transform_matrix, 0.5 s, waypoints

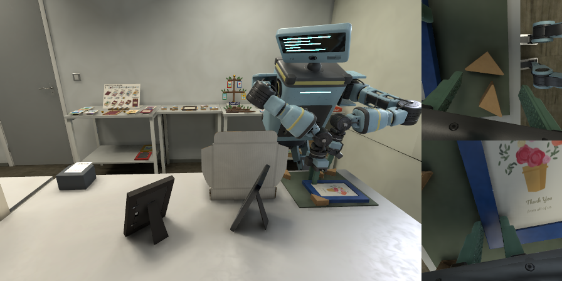R 459 -120 38, -6 -1 -100, 100 -4 -6, 26. L 355 -9 75, -6 -17 -98, -95 31 0, 84. Base. Camera 1326 -647 536, -94 7 -32, 8 100 0
right matrix: 0.041 0.998 -0.056 0.459 0.999 -0.042 -0.008 -0.120 -0.010 -0.055 -0.998 0.038; gripper: 0.026
left matrix: -0.305 -0.951 -0.058 0.355 -0.935 0.310 -0.171 -0.009 0.180 0.002 -0.984 0.075; gripper: 0.084
base: 0.000 0.000 0.000

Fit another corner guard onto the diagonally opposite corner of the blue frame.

right matrix: 0.041 0.997 -0.058 0.459 0.999 -0.042 -0.007 -0.120 -0.010 -0.058 -0.998 0.038; gripper: 0.015
left matrix: -0.855 -0.495 -0.153 0.351 -0.487 0.869 -0.090 0.022 0.177 -0.003 -0.984 0.073
